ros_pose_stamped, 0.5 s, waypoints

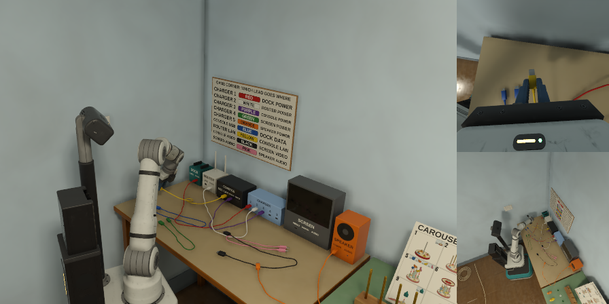R 317 507 91, -22 39 -90, 87 49 0, 15. Base. Camera -265 -1194 970, 46 81 -36, 87 -49 3
pose: {position: {x: 0.3170, y: 0.5074, z: 0.0913}, orientation: {x: -0.493, y: -0.839, z: -0.116, w: 0.197}}
gripper: {position: 0.0148}
base: {forward: 0.0000, left: 0.0000, turn_left: 0.000}

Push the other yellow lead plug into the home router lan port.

pose: {position: {x: 0.3811, y: 0.5164, z: 0.0999}, orientation: {x: -0.734, y: -0.640, z: -0.171, w: 0.149}}
gripper: {position: 0.0079}
